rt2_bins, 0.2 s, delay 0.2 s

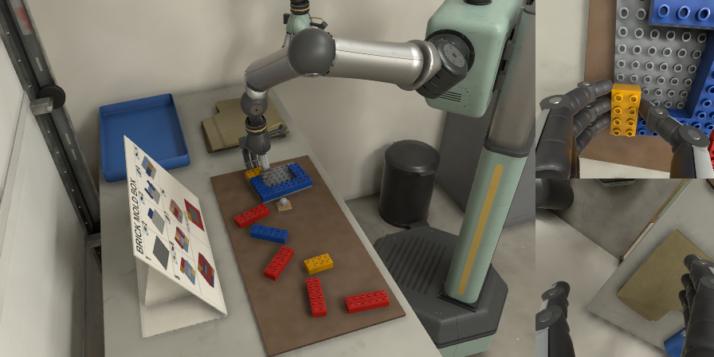R 559 23 233, 0 0 -100, 0 100 0, 126, tips 0 -75 145, 23 74 147, 0 74 147, -23 74 147. L 497 398 40, 2 -3 -100, -83 56 -3, 29, tips 0 24 145, 23 -23 147, 0 -23 147, -23 -22 147. Base. Camera -160 1326 938, 43 -64 -64, -85 -52 -6

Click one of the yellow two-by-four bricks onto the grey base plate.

0 128 128 128 128 128 128 0 128 128 128 128 128 128 128 128 128 128 128 128 128 129 139 129 130 128 160 128 136 128 128 121 128 128 122 128 128 121 128 128 128 128
